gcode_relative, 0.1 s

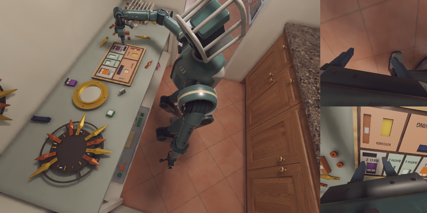R 525 -419 902, 1 1 -100, -14 99 1, 48. L 96 375 295, -1 1 -100, 0 -100 -1, 110. Base. Camera 242 565 1664, -3 -48 -88, -100 -3 5

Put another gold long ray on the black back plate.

M100 (base) -2.1 -14.3 -2.2
